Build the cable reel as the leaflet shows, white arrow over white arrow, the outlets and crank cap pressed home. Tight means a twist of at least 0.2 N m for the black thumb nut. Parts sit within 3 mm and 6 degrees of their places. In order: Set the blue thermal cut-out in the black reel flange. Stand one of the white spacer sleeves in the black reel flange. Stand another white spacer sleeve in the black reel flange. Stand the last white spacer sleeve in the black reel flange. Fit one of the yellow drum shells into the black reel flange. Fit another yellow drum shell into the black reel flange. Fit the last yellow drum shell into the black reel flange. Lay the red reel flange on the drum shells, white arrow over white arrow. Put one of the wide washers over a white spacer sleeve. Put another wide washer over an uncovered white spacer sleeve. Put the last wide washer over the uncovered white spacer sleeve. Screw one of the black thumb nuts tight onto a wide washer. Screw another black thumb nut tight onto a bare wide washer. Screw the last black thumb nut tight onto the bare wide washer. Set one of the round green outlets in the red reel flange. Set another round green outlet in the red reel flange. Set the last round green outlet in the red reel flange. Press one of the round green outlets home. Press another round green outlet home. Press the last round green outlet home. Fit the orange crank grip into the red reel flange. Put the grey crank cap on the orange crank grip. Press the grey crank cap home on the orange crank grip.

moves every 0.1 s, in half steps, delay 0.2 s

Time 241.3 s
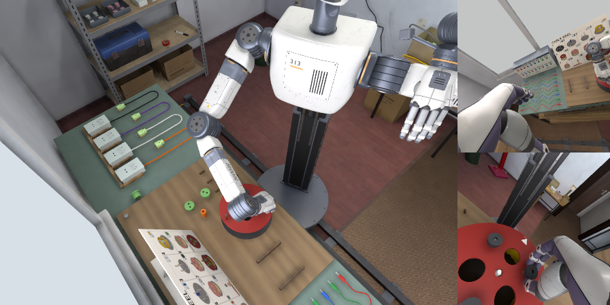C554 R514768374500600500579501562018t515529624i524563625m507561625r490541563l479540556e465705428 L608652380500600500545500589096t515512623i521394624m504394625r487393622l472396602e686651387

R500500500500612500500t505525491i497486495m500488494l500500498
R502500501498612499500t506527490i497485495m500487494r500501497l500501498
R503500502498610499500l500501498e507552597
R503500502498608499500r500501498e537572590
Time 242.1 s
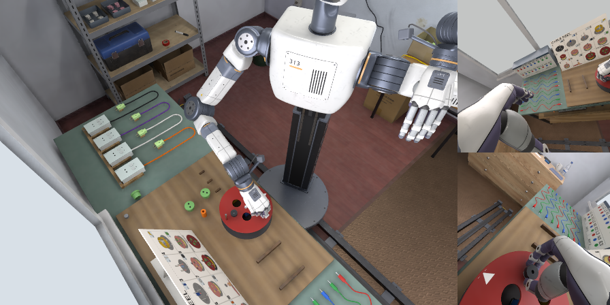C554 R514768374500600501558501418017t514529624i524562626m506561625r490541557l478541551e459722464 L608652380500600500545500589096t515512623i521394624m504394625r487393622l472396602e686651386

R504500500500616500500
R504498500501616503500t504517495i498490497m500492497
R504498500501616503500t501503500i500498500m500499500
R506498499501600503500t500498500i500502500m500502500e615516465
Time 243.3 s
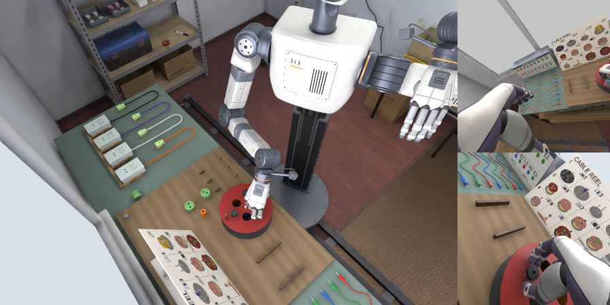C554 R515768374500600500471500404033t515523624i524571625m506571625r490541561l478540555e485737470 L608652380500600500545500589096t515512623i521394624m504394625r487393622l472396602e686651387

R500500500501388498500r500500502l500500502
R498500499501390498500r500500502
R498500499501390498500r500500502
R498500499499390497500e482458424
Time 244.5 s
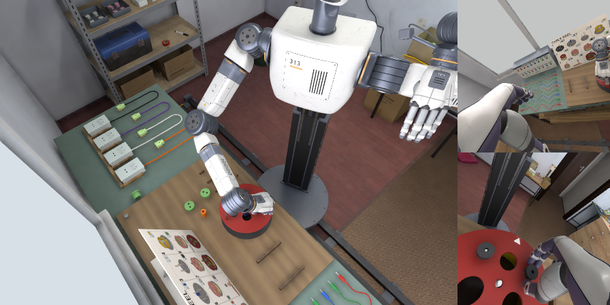C554 R514768374500600500583500555026t515526624i523566625m506567625r490540566l478539560e465708430 L608652380500600500545500589096t515512623i521394624m504394625r487393622l472396602e686651386

R499500502500544500500i500500499m500495500
R497502501500590500500i500501499m500495500
R497500501500610500500i500501500m500495500e445528586
R497500501500616500500t500506499i500497500m500498499
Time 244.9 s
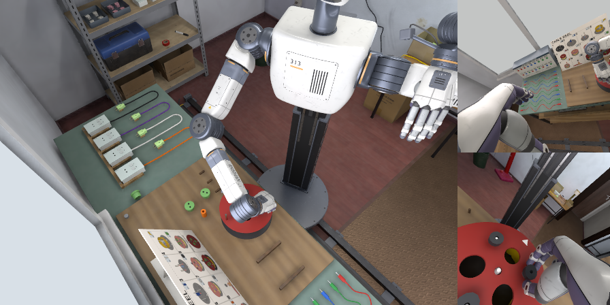C554 R515768374500600500574500567023t515524624i524563626m506562625r490540566l478539560e467707427 L608652380500600500545500589096t515512623i521394624m504394625r487393622l472396602e686651386

R500500500500616500500t501516496i499492498m499492496r500500498l501500498
R500500500500616500500t502525492i498487496m499487493r500500497
R500500500498612499500t503526491m499486493l501500497
R500500500498610499500i498489496m499485493r500500497e515548588
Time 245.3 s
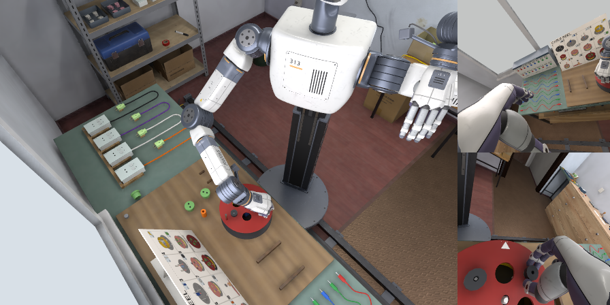C554 R514768374499600501600501493020t515527624i524562625m506562626r490540565l478539559e457713446 L608652380500600500545500589096t515512623i521394624m504394625r487393622l472396602e686651386

R500498500498610499500i498489496r500500497l501500498e544562580
R502498501499608502500l501500498
R502500501499610502500r500501497l500500498
R500500500499614502500
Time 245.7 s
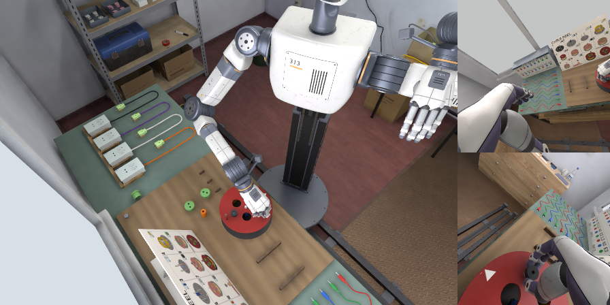C554 R514768374501600501563500423017t515529623i523561625m505562625r490540561l479539556e459722463 L608652380500600500545500589096t515512623i521394624m504394625r487393622l472396602e686651387

R500498500499618502500r500501497l500500498
R502498501499618502500t502520494i499491497m500488495e631552499
R502498501500616500500t501508498i500496499m500495498r500499500l501500500e628536478
R502498501502610501500t500499500i500501500m500501500r500500502l500500501
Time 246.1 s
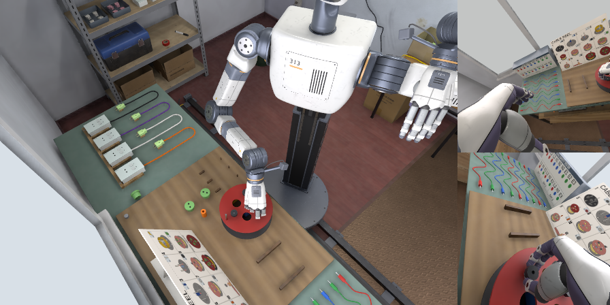C554 R514768374501600500488500401017t515529623i523561625m505562625r490541558l479539554e479735471 L608652380500600500545500589096t515512623i521394624m504394625r487393622l472396602e686651387

R502498501501576503500t500497500i499503500m500503500
R504498500501530503500t500496500i499505500m500504500l500500501
R502500501502468501500t500495500i500507500m500506499r500500502l500500502e461496508
R500500500502416501500t500498500m501506499r500498503l501499502
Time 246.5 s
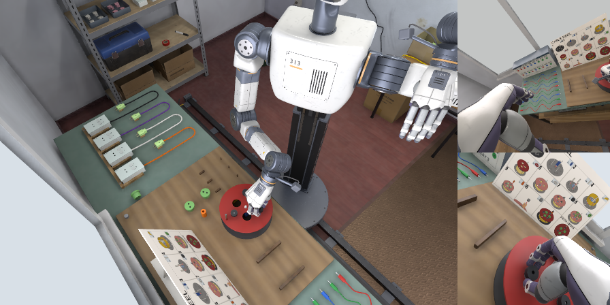C554 R514768374501600499425500434022t515527624i523563625m505565626r490541559l478539554e503741466 L608652380500600500545500589096t515512623i521394624m504394625r487393622l472396602e686651386

R497502501500390500500m501504499r500498503l501499503
R499500502500384500500t500501501m501500500r500499503e363458517
R502500501500382500500l500500502
R502498501501384498500r500500502
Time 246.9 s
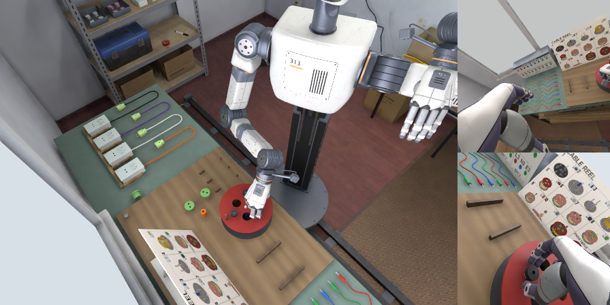C554 R514768374500600500462500408032t515523624i523569625m506571625r490539562l479538556e488738470 L608652380500600500545500589096t515512623i521394624m504394625r487393622l472396602e686651387

R500498500499388497500l500500501
R498498499499388497500r500501501l500501501
R498500499501390498500r500501501
R498498499501390498500e473452428
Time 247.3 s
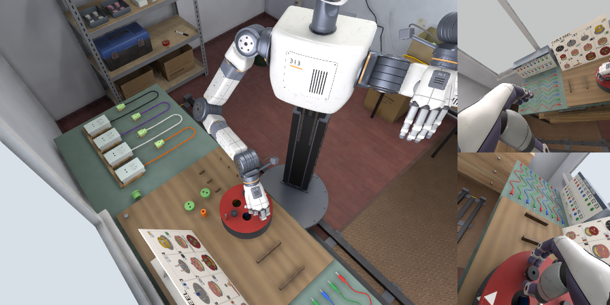C554 R515768374499600501543501410031t515524625i523570625m507570625r490539565l479538558e462725466 L608652380500600500545500589096t515512623i521394624m504394625r487393622l472396602e686651387

R498498499501388498500
R503498499501386498500
R501498498501386498500
R503500499501384498500t500503500i500499500m500498500
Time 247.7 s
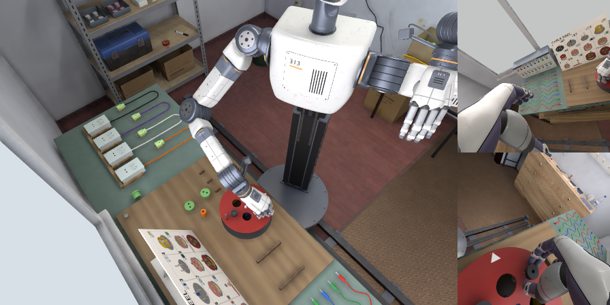C554 R514768374498600500595502467031t515524625i523570625m507570625r490540566l478539559e455714452 L608652380500600500545500589096t515512623i521394624m504394625r487393622l472396602e686651386

R503498499501384498500t500506500i500496500m500495500
R503498499501386498500
R501498498503418499500t500505500i500496500m500495500
R501498498502460501500t500500499i500496500m500495500
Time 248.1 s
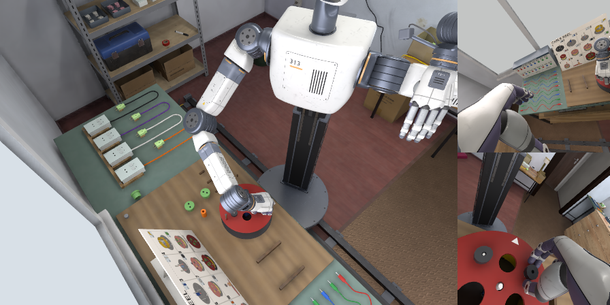C554 R514768374500600499588501548026t515527625i523568625m507568625r490540566l478539559e463709432 L608652380500600500545500589096t515512623i521394624m504394625r487393622l472396602e686651386

Ri500496500m500498500
Rt500510497i500498499m499497498
Rt501522494i499494498m499493497r500500498l500500498
R500500500t503530490i498489496m499488495r500500497l501500497
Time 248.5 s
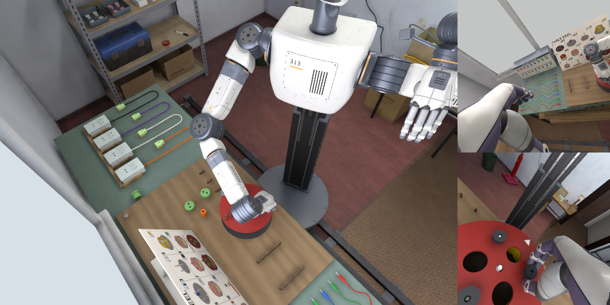C554 R515768374500600500563500578022t516527624i524565625m507563626r490540566l478539559e469705424 L608652380500600500545500589096t515512623i521394624m504394625r487393622l472396602e686651386

Rt503529489i498488496m500487494
R501500503500532500500r500500497l501501498
R502500504500578500500t502527490i498487496r500500497l500500498
R501500503500606500500l500500498e446528581
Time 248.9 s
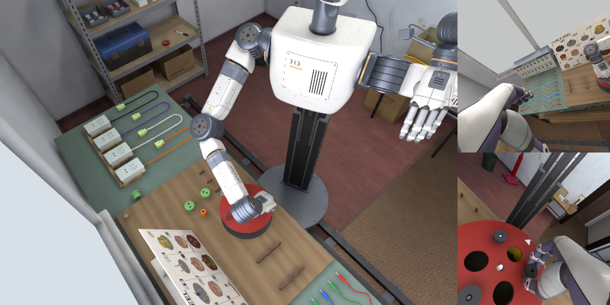C554 R514768374500600500563500577018t516531624i523564625m506563625r490540563l479539557e469705424 L608652380500600500545500589096t515512623i521394624m504394625r487393622l472396602e686651386

R502500501500614500500t502528489r500500497l500500498
R502500501498616499500
R503500502498618499500r500501497l500501498
R503500502499616497500
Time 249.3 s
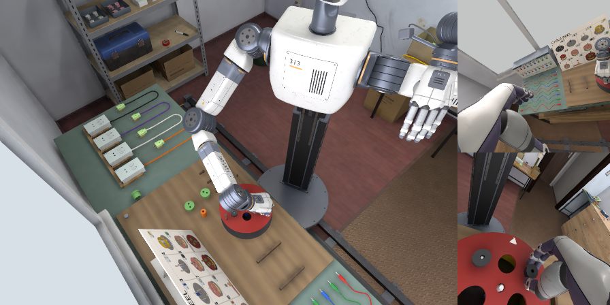C554 R514768374499600500597501523018t515530624i523564625m507563625r491540560l479540554e460710438 L608652380500600500545500589096t515512623i521394624m504394625r487393622l472396602e686651386

R504500500499610497500e505542589
R504500500498610499500t505528489i498489496r499501499l500501499e531556582
R506500499498610499500
R506500499498612499500
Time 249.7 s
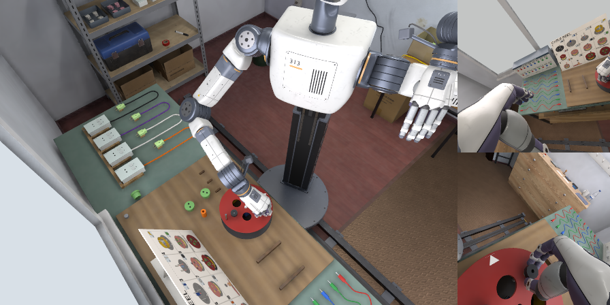C554 R514768374499600501583501444018t513530624i523563625m507563625r491541557l479541552e456717457 L608652380500600500545500589096t515512623i521394624m504394625r487393622l472396602e686651387

R504498498498614499500t507528489r500502499
R504498498499616502500
R504498498499616502500
R504498498499616502500t503515496i499494499m499493498e630544486
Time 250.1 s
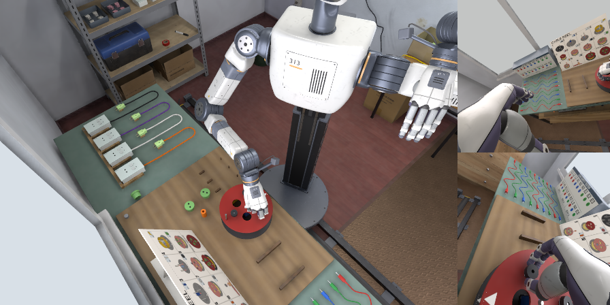C554 R514768375501600501517501401018t513530624i523563625m507563625r490542556l478542551e469730470 L608652380500600500545500589096t515512623i521394624m504394625r487393622l472396602e686651387

R502498497499616502500t499500500i500499500m500499500r500499500
R502498497499592502500t499498500i500502500m500502500
R501500498499550502500t500496500i500504500m501504500e553504477
R500500500499494502500t502494500i500507500m500505500r500499502l500499501
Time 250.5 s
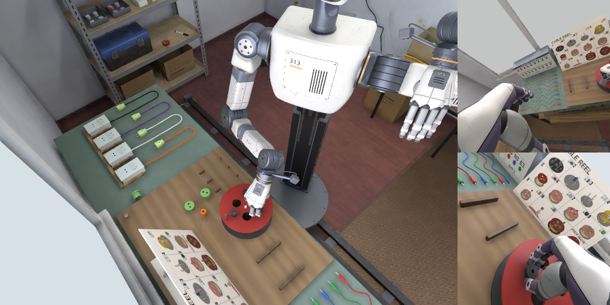C554 R514768374501600500438501421020t513529624i524563625m506564625r490543556l478542551e496740468 L608652380500600500545500589096t515512623i521394624m504394625r487393622l472396602e686651386

R500500500500434500500t502496500i500505500m500505500r500498506l500499503
R497500501500398500500t502498500i500502500m500502500r500500505l500499503e383478530
R497500501500388500500t501500500r500500503l501498504
R500500500500386500500r500500502l501498503
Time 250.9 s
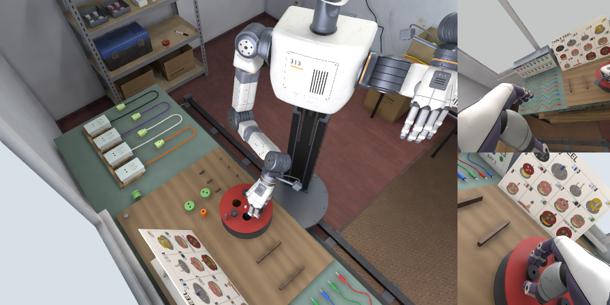C554 R515768374500600500438500421031t514524624i524570625m506570625r490541559l478541553e496740468 L608652380500600500545500589096t515512623i521394624m504394625r487393622l472396602e686651387

R500498500501384498500r500500502l501499503
R500498500499388497500r500500502
R500498500499390497500r500500502l500500502
R498498499499390497500r500500502
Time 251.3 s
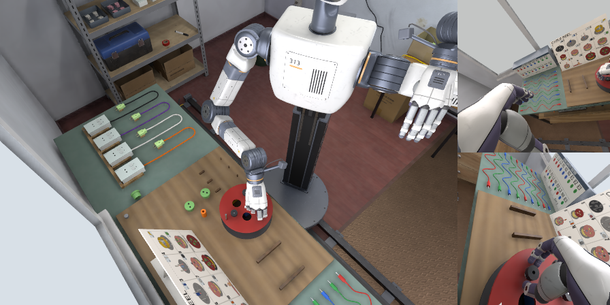C554 R515768374499600501517501401032t514523624i524570625m507570625r490541563l479539557e469730469 L608652380500600500545500589096t515512623i521394624m504394625r487393622l472396602e686651387

R497498498501392498500
R498498499501390498500r500499501l500500501
R501498498501388498500
R502498497501386498500
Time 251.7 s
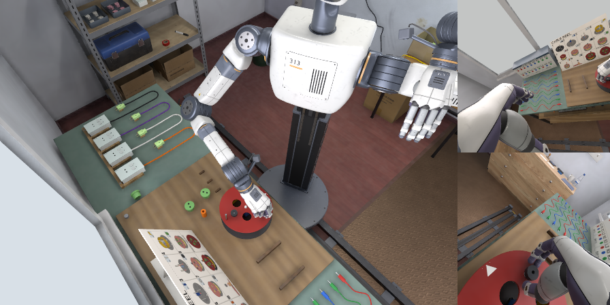C554 R514768374499600500582501443031t514523624i524570625m507570625r490541565l479539559e455716457 L608652380500600500545500589096t515512623i521394624m504394625r487393622l472396602e686651387

R501498498501384498500
R503498499501386498500t501506500i500496500m500495500
R503498499501386498500
R501498498503400499500t500505500i500496500m500495500
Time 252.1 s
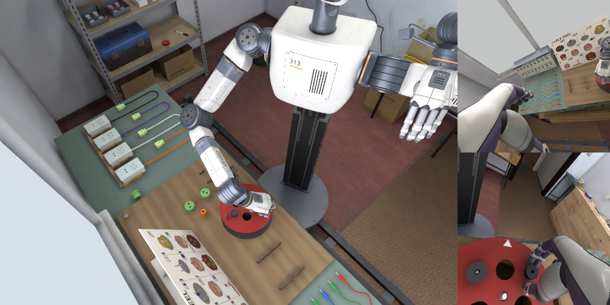C554 R514768374499600500598501521031t514523624i524570625m507570625r490540566l478539559e459710439 L608652380500600500545500589096t515512623i521394624m504394625r487393622l472396602e686651386

R501498498502442501500t500500499i500496500m500495500
R502498501502496501500t500499500i500496500m500495500
R499500502500554500500t500509498i499497499m499497498
R497500501500596500500t501521494i499493498m499494497r500500497l501501498
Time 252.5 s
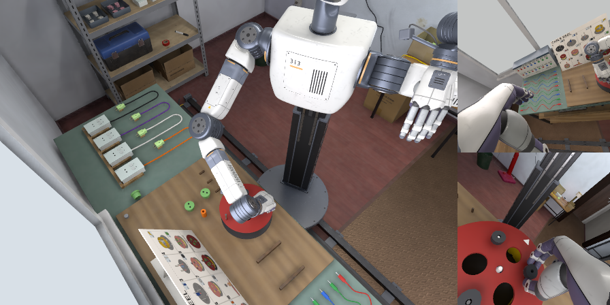C554 R514768374500600500565500576022t515528625i524566625m507564626r490540566l478539559e469705424 L608652380500600500545500589096t515512623i521394624m504394625r487393622l472396602e686651386

R497500501500612500500t504530489i498489496m499490495
R502500501500616500500i498488496r500500497l501501497e449526595
R503498502500614500500i498486496m500488495r500500497
R503498502498614499500r500500497l500500498
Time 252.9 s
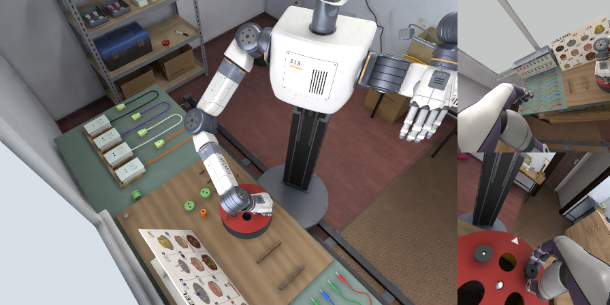C554 R514768374499600500596501530017t513531624i524564625m506562625r490540564l479539558e461710436 L608652380500600500545500589096t515512623i521394624m504394625r487393622l472396602e686651387

R503498502498610499500m500489495r500500497l500500498e490534591
R503498502498606499500t507527489r500500497l500500498
R504500500498606499500
R506498502498604499500i498487495r500501498l500501498e552562559
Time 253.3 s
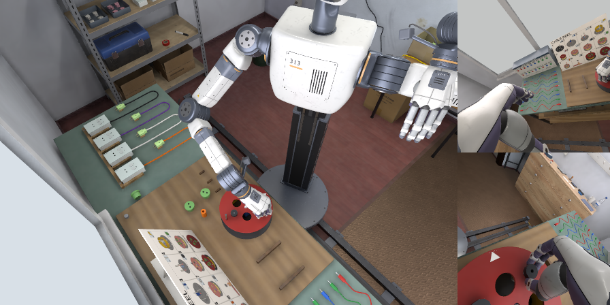C554 R514768374499600501587501451016t513531624i524563625m506561625r490540560l479540555e455715455 L608652380500600500545500589096t515512623i521394624m504394625r487393622l472396602e686651387

R507498500498608499500
R507498500499614502500
R506498499499616502500t508527489r499501499l500501498
R507498497499616502500t507522492i498490496m499491496l500501499
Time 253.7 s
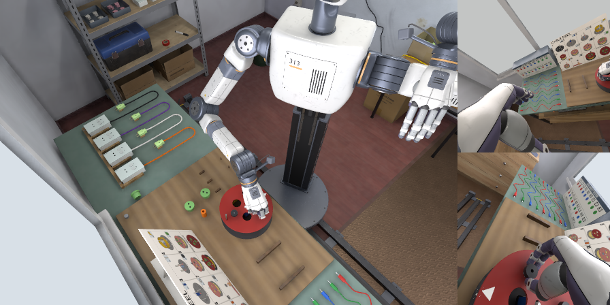C554 R514768374501600501529501404016t513531624i524563625m506561624r491541558l479541553e464727468 L608652380500600500545500589096t515512623i521394624m504394625r487393622l472396602e686651386

R505498496499616502500t503509498i499496499m500497499r500501500l501500500e636542480
R505498496499610502500t500499500i500501500m500501500r501499501l500499501
R501498498499578502500t499497500i500502500m500503500
R501498498499530502500t500496500i500505500m500505500
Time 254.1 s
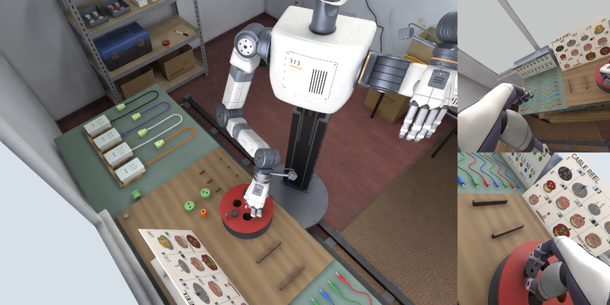C554 R514768374501600500449501414017t514530624i524564625m506561624r490541557l478541552e490739469 L608651380500600500545500589096t515512623i521394624m504394625r487393622l472396602e686651386

R501498498500468500500t502494500i500506500m500507500r499500503l500500502
R500500500502418501500t503495500i500503500m500505500r499500504l500500503e406486525
R497500501500392500500t502498500r500499504l500499503
R499500502500386500500r500499503l501498503
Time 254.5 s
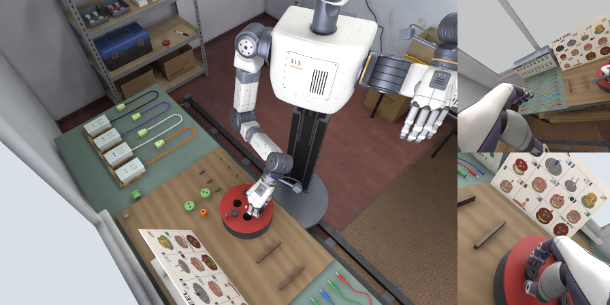C554 R515768374501600500430500428028t513525624i524569625m506567625r491540558l478541553e499740467 L608652380500600500545500589096t515512623i521394624m504394625r487393622l472396602e686651387

R500498500498384499500t500501500r500500502l501499503
R502498501499384497500r500500502l501500503
R500498500501386498500r500500502l500500502
R498500499501388498500r500500502l500500502
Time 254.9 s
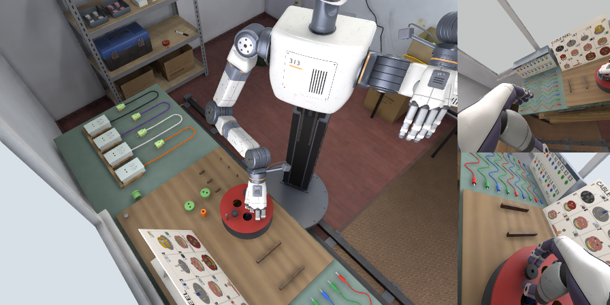C554 R515768374499600500503500400031t515523624i524570625m506570625r490539563l479539557e473732470 L608652380500600500545500589096t515512623i521394624m504394625r487393622l472396602e686651387

R498498499499392497500l500500501
R498498499499394497500r500501501
R498498499501394498500
R501498498501390498500
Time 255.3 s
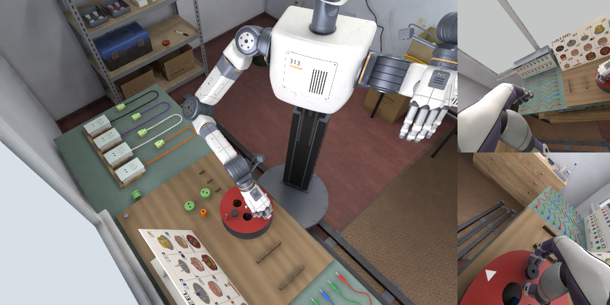C554 R514768374499600501574501433031t515524624i524570625m506570625r490540565l479539560e455717459 L608652380500600500545500589096t515512623i521394624m504394625r487393622l472396602e686651387

R504498498501386498500
R503500499501384498500
R501498498501384498500t500504500i500497500m500496500
R501498498501384498500
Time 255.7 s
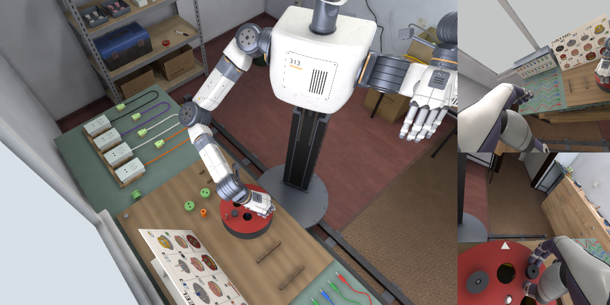C554 R514768374499600500600501506031t515524624i524570625m506570625r490540566l479539560e457710442 L608652380500600500545500589096t515512623i521394624m504394625r487393622l472396602e686651386

R501498498502414501500t500504500i500497500
R500498500502456501500t500503500i500497500m500496500
R499500502502486501500t500503500i500497500
Rt500499500i500496500m500496500
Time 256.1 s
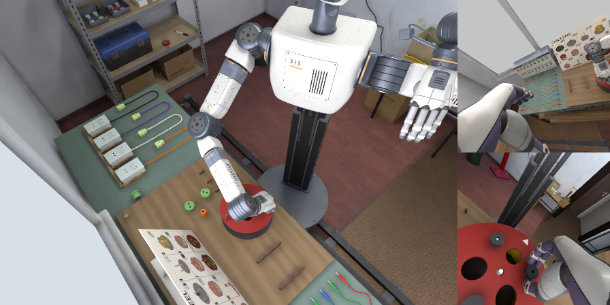C554 R514768374500600500568500573024t515527624i524567625m506566625r490540566l479539560e468705425 L608652380500600500545500589096t515512623i521394624m504394625r487393622l472396602e686651386

Ri500499500m500501500
Rt501511497i499497499m500496498r500500499l500500499
Rt502522493i499492497m500491496r500500497l501500497
R500500500500528500500t503528490i498487496m500487495
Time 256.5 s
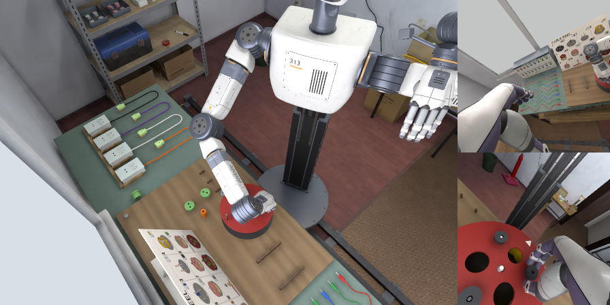C554 R514768374500600500563500578022t515527624i524564625m506564625r490540566l479539560e469705423 L608652380500600500545500589096t515512623i521394624m504394625r487393622l472396602e686651387

R500500500500572500500t503526491r500500497l501500497
R499500502498604499500t502517495i499491498m499491497r500500497
R499500502498614499500t503518494i499491497l500500498e442526594
R499500502500614500500t503521492i498489496m499489495r500500497l500500498
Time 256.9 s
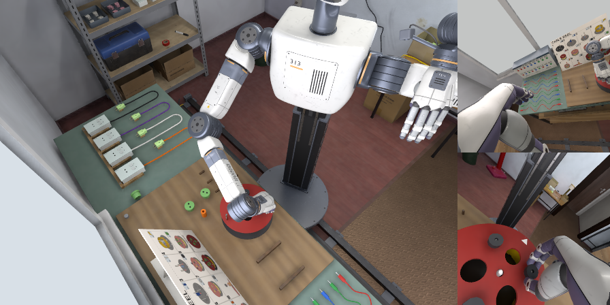C554 R514768374500600501580500560018t514531624i524564625m507563625r490540563l479539557e466707428 L608652380500600500545500589096t515512623i521394624m504394625r487393622l472396602e686651387

R500500500500614500500t504524491i498488496m500488495l500501498
R500500500500612500500t504525491m500487495r500501497l500501498
R500500500498608499500i498487496l500501498e494536584
R500500500497604501500t504524491i497488496m499488495r499501498
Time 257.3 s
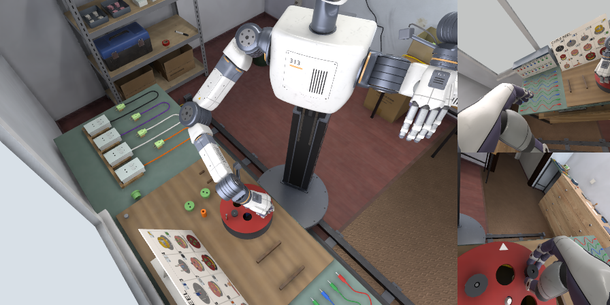C554 R514768374500600501598501482018t514531624i524564625m506563625r491540559l479539554e455712448 L608652380500600500545500589096t515512623i521394624m504394625r487393622l472396602e686651387

R502500501499604502500t504525490m499487494l500501499
R501500498500606500500i497487495r499501499l500501499e560562555
R501500498500610500500
R500500500500614500500
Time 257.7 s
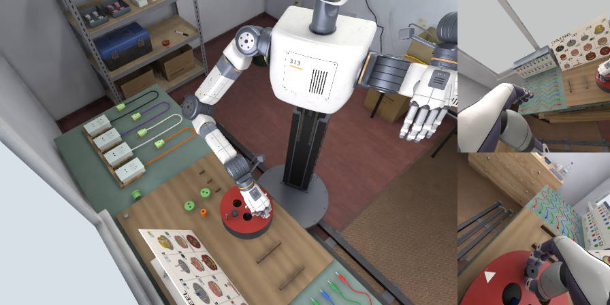C554 R514768374500600500558500419017t515531624i524564625m506563625r490541557l479541552e457720463 L608652380500600500545500589096t515512623i521394624m504394625r487393622l472396602e686651386

R501500498499614502500t502525491m500488495r500502499
R499500497501616503500t501517495i499491498m500492497r500501499
R498500499502614501500t500504499i500498499m500498499r500499500e632538473
R500500500502604501500t500499500i500502500m500502500
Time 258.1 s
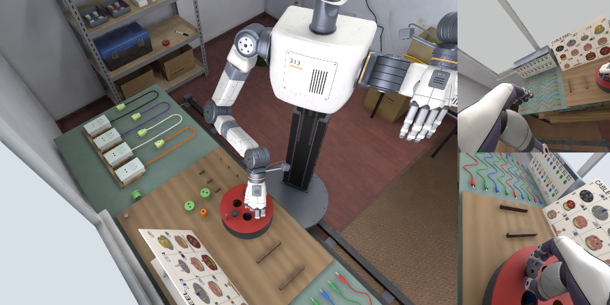C554 R515768374501600500481500402017t515531624i523564625m506562625r490542556l478541551e478735470 L608652380500600500545500589096t515512623i521394624m504394625r487393622l472396602e686651387

R500500500501564503500t500497500i500504500m500504500
R500500500501510503500t501497499i500505500m500505500
R500500500502448501500i500502500
R500500500502406501500e390480527
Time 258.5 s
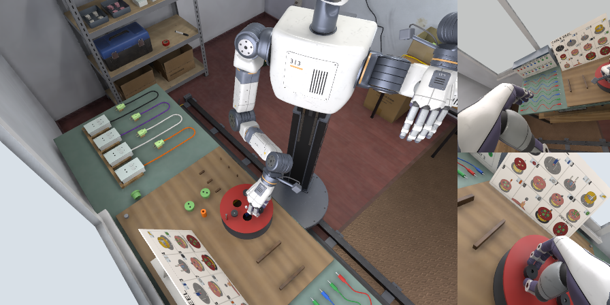C554 R514768374501600499423500436023t514528624i523566625m506565625r490541556l478541551e501740465 L608652380500600500545500589096t515512623i521394624m504394625r487393622l472396602e686651386

R500500500500388500500t500498500m500501500r500499502l500500502
R500500500501384498500t500498501i500501500m500501500r500499506l500499503
R502500501501384498500r500500505l501498506
R502498501499384497500t500499501r500500503
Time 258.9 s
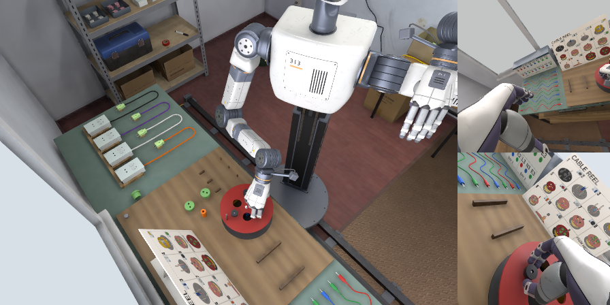C554 R514768374499600500468500405028t516525623i523568625m506568625r490541557l478541552e483737469 L608652380500600500545500589096t515512623i521394624m504394625r487393622l472396602e686651387

R500500500499388497500m500501500r500500502l500500503
R498498499499390497500r500500502l500500502
R498498499501392498500r500500502l500500502
R498498499501394498500r500500502
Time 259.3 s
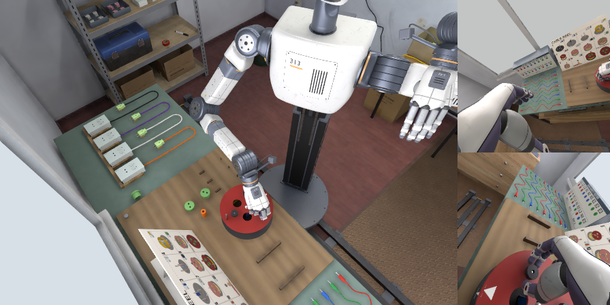C554 R515768374499600500548501412031t515523624i523569625m506569625r490540562l479540557e460723465 L608652380500600500545500589096t515512623i521394624m504394625r487393622l472396602e686651387

R501500498501392498500r500500502
R501498498501386498500
R503498499502384497500
R503498499502384497500t500505500i500497501m500496501
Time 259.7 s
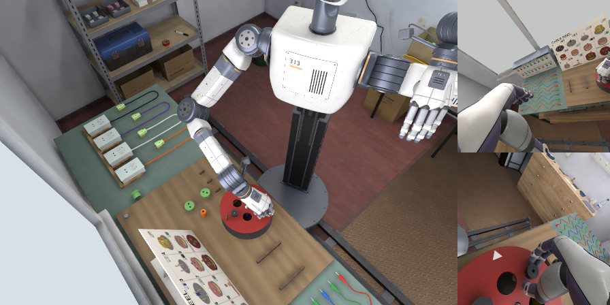C554 R514768374498600500596502471031t515523625i523569625m506570625r490540565l478539559e454712450 L608652380500600500545500589096t515512623i521394624m504394625r487393622l472396602e686651386

R503498499501384498500t500506500
R503498499500388500500i500496500m500495500
R500498500500424500500i500494500m500494500
R500498500502472501500t499500500i500494500m500494500
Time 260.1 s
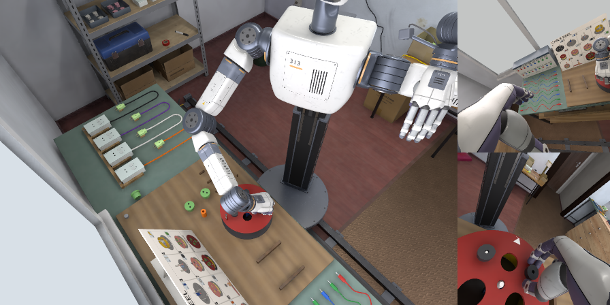C554 R514768374500600500586500551025t515527625i523567626m506567626r490540566l478540559e463707431 L608652380500600500545500589096t515512623i521394624m504394625r487393622l472396602e686651386

R499500502502532501500t499502500i500499500m500499500
R500500500500582500500t500512497i499496498m500496498r500500499
R497500501500608500500t502523492i499491496m500492495r500500497l501500498
R499500502500614500500t505530488i498487495m500487493e445526593
